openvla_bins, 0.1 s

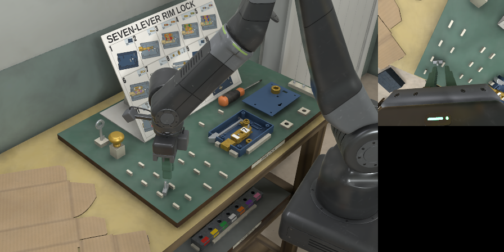R -48 102 1162, -1 79 61, 15 -60 78, 19. Base. Camera 1694, 2 -79 -61

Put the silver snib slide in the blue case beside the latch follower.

127 129 128 128 129 129 43 128 128 128
